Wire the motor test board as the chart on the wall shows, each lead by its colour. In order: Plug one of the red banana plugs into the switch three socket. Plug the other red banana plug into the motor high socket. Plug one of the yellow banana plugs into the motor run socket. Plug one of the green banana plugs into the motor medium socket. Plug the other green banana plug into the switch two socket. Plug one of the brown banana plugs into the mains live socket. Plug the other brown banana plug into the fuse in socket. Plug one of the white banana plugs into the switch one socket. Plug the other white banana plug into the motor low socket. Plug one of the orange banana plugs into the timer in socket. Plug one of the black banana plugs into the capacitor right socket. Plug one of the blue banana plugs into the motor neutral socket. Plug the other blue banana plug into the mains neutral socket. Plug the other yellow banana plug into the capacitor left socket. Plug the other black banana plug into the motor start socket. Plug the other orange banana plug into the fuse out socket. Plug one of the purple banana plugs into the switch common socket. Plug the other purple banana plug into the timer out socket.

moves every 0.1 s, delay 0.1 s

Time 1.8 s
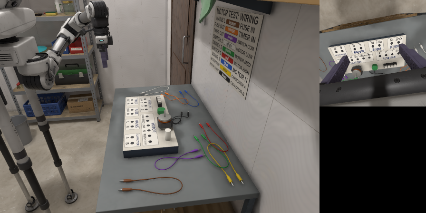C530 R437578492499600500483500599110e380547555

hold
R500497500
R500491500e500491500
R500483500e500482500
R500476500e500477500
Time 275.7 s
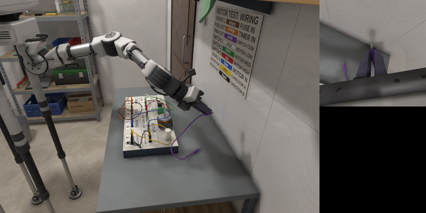C530 R547600416579562503547443433010e451554488

R504447501472487488500e496490517
R503446500472489488500e496492517
R502445499471490488500e497494514
R502443500471491488500e496494514
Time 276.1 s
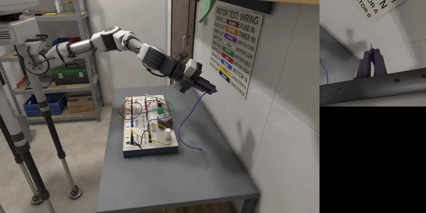C530 R549577416588547495544415472010e449549495

R501443500472493489500e497496511
R500449501475494492500e498497508
R500457501479496495500e499497504
R500469500485497497500e499497502
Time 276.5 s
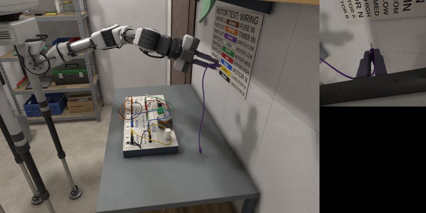C530 R549555416594532489533406512010e448547499

R500481500490498499500
R500491500
hold
hold
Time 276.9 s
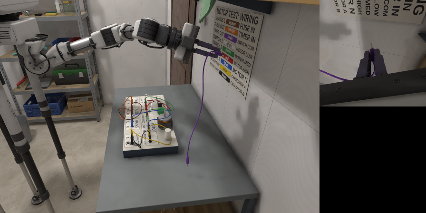C530 R549547416595529487531408524010e448546500

hold
hold
hold
hold
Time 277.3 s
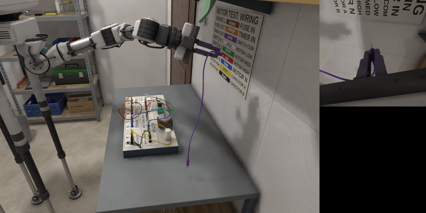C530 R549547416595529487531408524010e448546500

hold
hold
hold
hold
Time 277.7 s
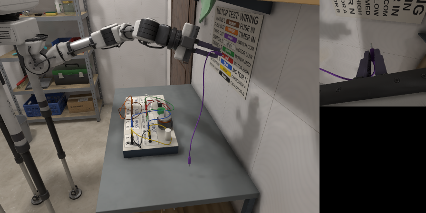C530 R549548416595529487531408524010e448546500

hold
hold
hold
hold
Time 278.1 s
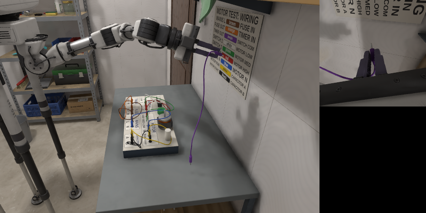C530 R549548416595529487531408524010e448546500

hold
hold
hold
hold
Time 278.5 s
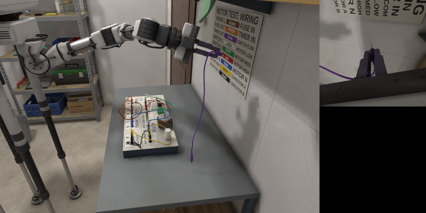C530 R549548416595529487531408524010e448546500

hold
hold
hold
hold
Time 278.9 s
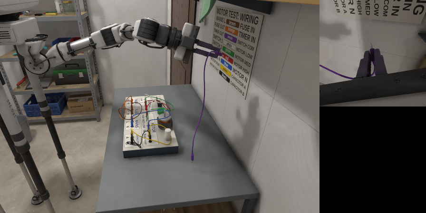C530 R549548416595529487531408524010e448546500

hold
hold
hold
hold
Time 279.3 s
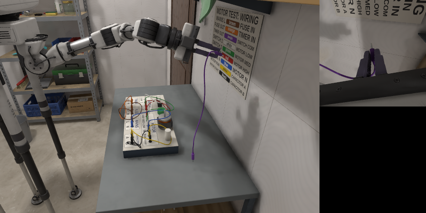C530 R549548416595529487531408524010e448546500

hold
hold
hold
hold
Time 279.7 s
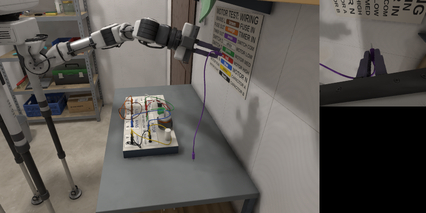C530 R549548416595529487531408524010e448546500

hold
hold
hold
hold
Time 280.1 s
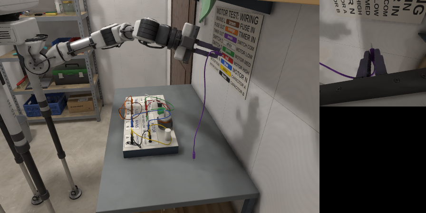C530 R549548416595529487531408524010e448546500

hold
hold
hold
hold
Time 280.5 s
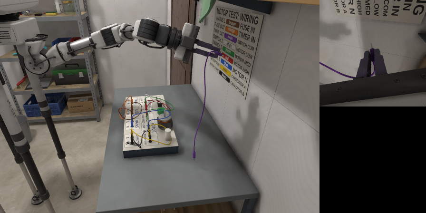C530 R549548416595529487531408524010e448546500

hold
hold
hold
hold
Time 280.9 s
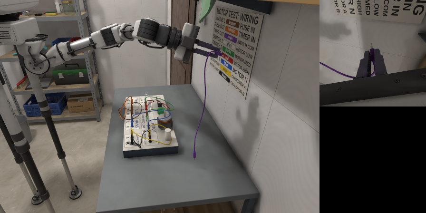C530 R549548416595529487531408524010e448546500

hold
hold
hold
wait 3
R500500506
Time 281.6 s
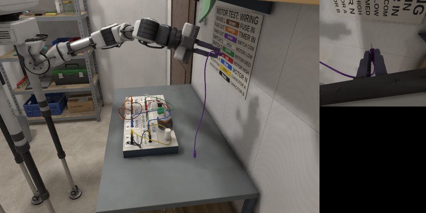C530 R549548416595529487531408524010e448546500

R501500515
R502501529499500500500
R503501541e491501534
R504501552e487501541
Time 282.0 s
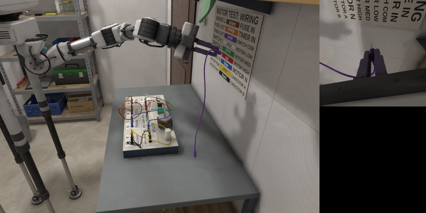C530 R550548423595529487531408524010e447547505

R504501560e484503545
R504501564499500501500e481503545
R504501565e479505543
R503501564499500501500e478506540
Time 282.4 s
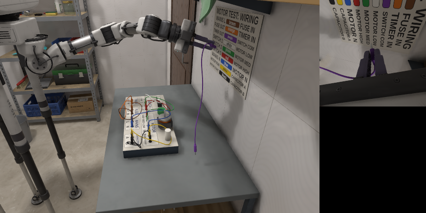C530 R551548447595529487532409525010e440548524

R500502564498500501500e477506538
R497501564498500501500e474505537
R495502564498500502500e472505535
R493502564497499502500e471504532
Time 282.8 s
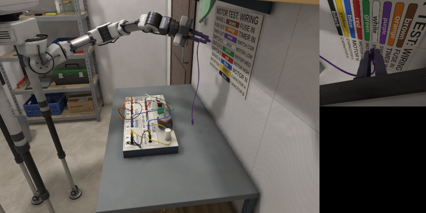C530 R552549475594531486533410527010e430550541

R492502564497499502500e470505530
R491502564497499502500e472505526
R491502564497500503500e473505523
R490503564496499503500e473506521
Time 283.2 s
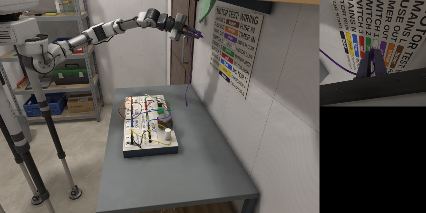C530 R548550502593533486536412532010e418552554

R490503564496499503500e476508518
R489504564495499503500e477510516
R488505563495499504500
R488505563495498504500
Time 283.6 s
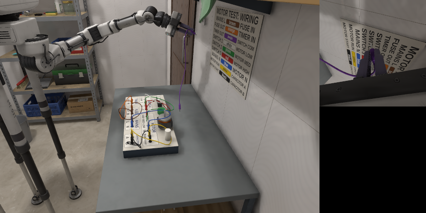C530 R544551529592536485539416537010e407556562

R488506563494498504500e489514508
R487507562494498504500e492512506
R487508560494498505500e493508504
R487512556494498505500e497509502
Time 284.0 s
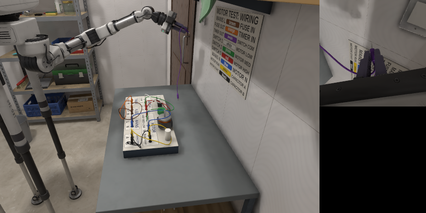C530 R539554556590541484543422545010e402562566

R487515551494498505500e497508501
R487520545494498505500e498508501
R486521539494497505500e499507502
R484526531493497505500e493511503
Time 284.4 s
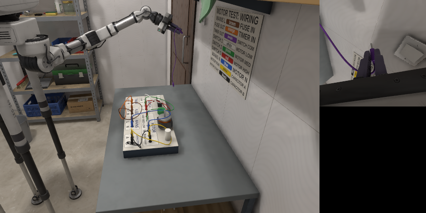C530 R534560578587546482547430553010e401565566

R482528521493497506500e489511505
R479532506493497507500e479513510
R475535492492496507500
R470539478491495508500
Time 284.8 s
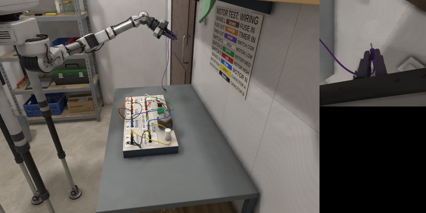C530 R526572587584551482550440562010e396570569

R468541468490495509500e461518510
R467542463490496509500e462515508
R467542462490496509500e465511506
R466541462490495510500e468511504
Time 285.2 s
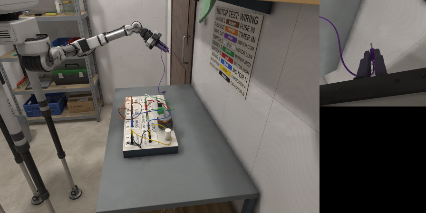C530 R512589575579558481551455573010e380577574

R466538460490494511500e472509502
R466536457489493511500e475506501
R466534455489492512500e476500501
R466533455489492512500e481501500
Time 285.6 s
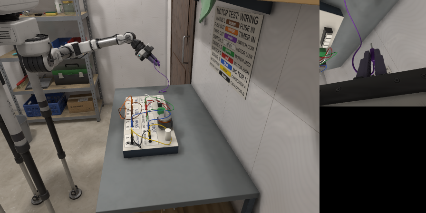C530 R498605559572566478549474583010e367581575

R468533456490492511500e483501500
R472535461492494509500e486506499
R476537468494495508500
R483538477
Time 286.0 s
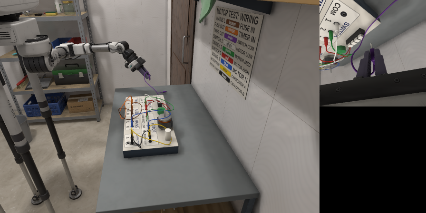C530 R484619541564573477541493591010e359583575

R488537485499499502500
R493531491499500501500
R496523495e497509498
R498515499e498504499
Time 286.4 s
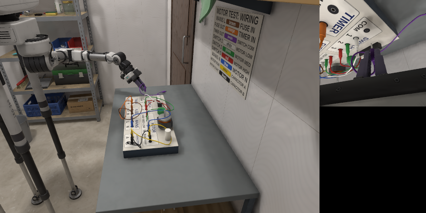C530 R478634533561575476539498592010e356590573

R499508500
R500503500
hold
hold
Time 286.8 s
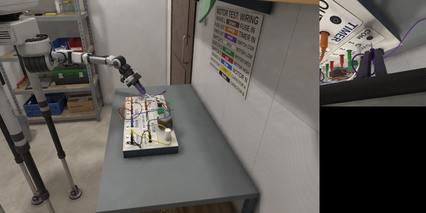C530 R478639532561575475539499592010e355592573

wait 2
R500503500
R499507500499500501500
R499509500
R500508500
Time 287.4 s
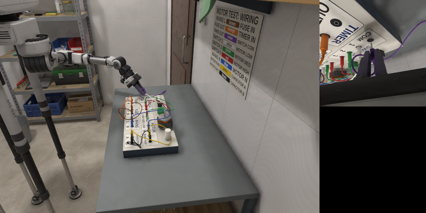C530 R477640532560576475539500592010e355593573

R500508500
R500509500
R500510500
R500513500
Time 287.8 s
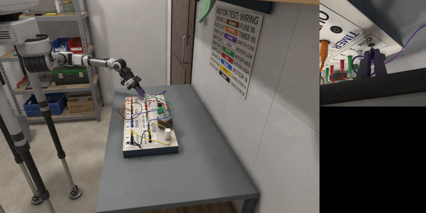C530 R477643532561575475539500592010e355595572

R500513500
R500514500
R500513500
R500510500
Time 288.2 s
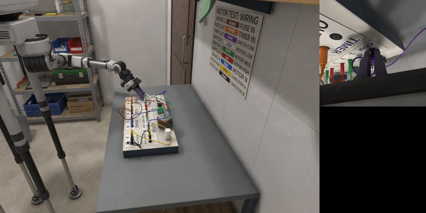C530 R477646532562574474539499592010e355597571

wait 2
R500506500
R500503500
R500501500
R500499500
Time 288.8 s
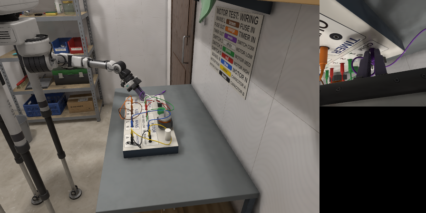C530 R477646532561575474539500592010e355597572

hold
hold
R500499500500500500510
hold
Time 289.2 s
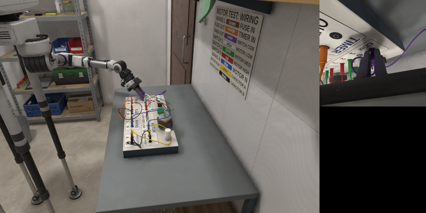C530 R477646532560576475539500592010e355596572

hold
hold
hold
hold
R498498501
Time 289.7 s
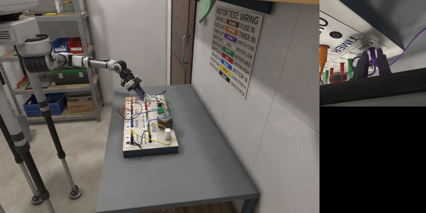C530 R477645532560576475539500592020e355596572

R495494502
R489487505e489488502
R482479507
R476470509
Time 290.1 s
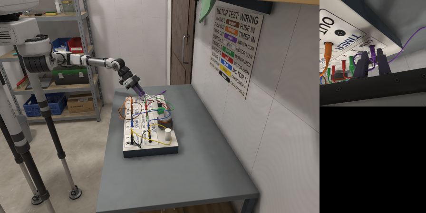C530 R474642534560576475539500592020e353594572

R473464512501501500500
R476464514504502500500
R484467514509505499500
R496474516515510499520e499471503
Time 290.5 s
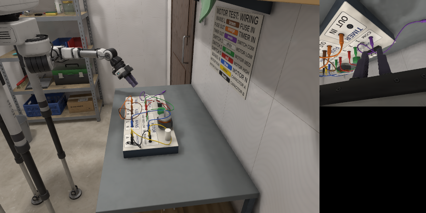C530 R464627539560576477541495591020e341586572

R510481518521514500500
R521487521526516500500
R528492523528518500500
R532496525529519502500e539472505
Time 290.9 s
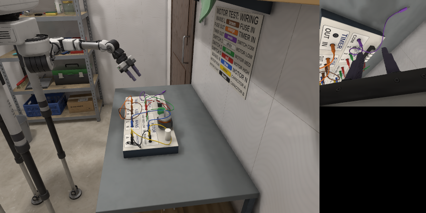C530 R469619548558581490558467575040e346574574

R535499526529519503500e541472503
R537500526529520504500
R537501526529520506500
R535504525528520508500
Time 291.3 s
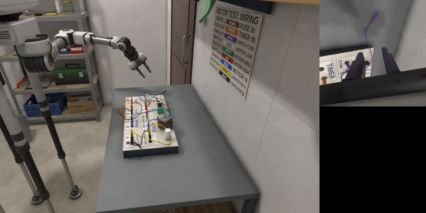C530 R484619559554584509577447535040e363563575

R532509523528519509500e544481492
R527516520527519511500
R523523516527520513500
R519531513526520514500
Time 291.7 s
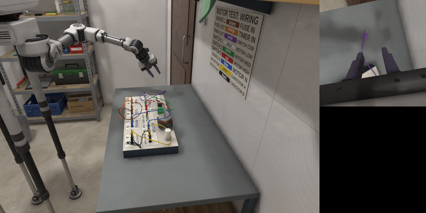C530 R497624568546584528588455489040e382555572

R516536510525519515500
R512536508523518515500
R510533507520516514500
R508526505515511512500
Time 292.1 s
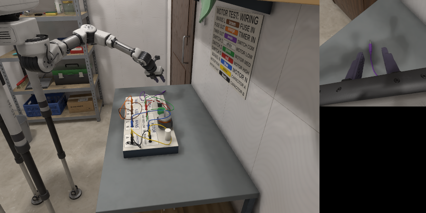C530 R503638572539580545587484453040e398557567

R505518503510507508500e518502491
R502509502505504504500
R500503501502502502500
R500501500
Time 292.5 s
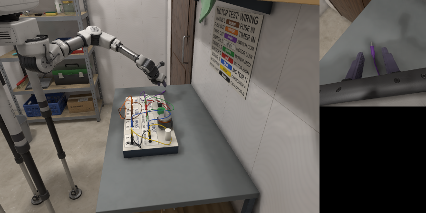C530 R505644573536578552582500443040e406558563

hold
hold
R501507504500500500484
R503514508
R504521511
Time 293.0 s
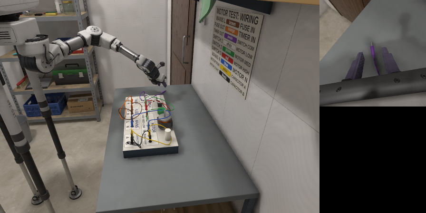C530 R506646574536578552582500443040e407559563

R505524512499501500500
R504523509
R503519506
R502512503
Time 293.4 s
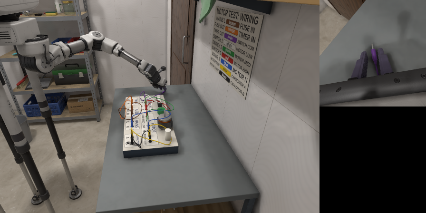C530 R507655578536578551582500442024e408566563

R501507501
hold
R499501500
R499500500500500500476
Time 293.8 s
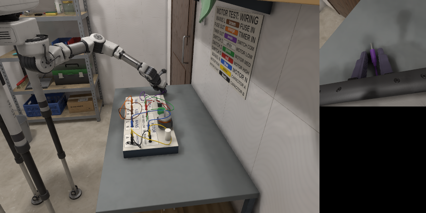C530 R508659579536578551582500442024e409569562

hold
hold
hold
hold
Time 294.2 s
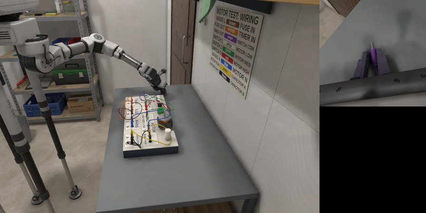C530 R508659579536578551582500442011e409569563

hold
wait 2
R500497500
R500491500499500500500
R499481499496498498500e493485503
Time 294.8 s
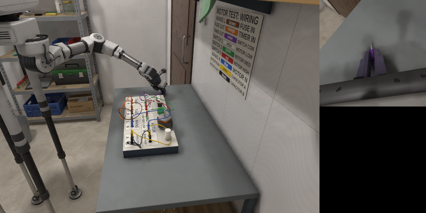C530 R508658579536578551582500442010e409569563

R497471497491497496500
R494459495484495494500
R492450494478493493500
R490444492474491492500
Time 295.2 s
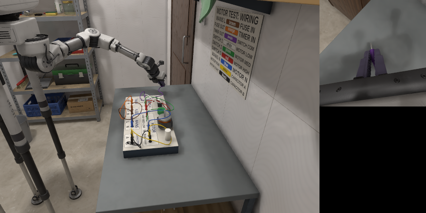C530 R506644577539584539584485449010e402562566

R489442490470489492500e465486511
R487444487468489494500e467491509
R484449484468489496500e470498508
R478460478468488498500e470504508
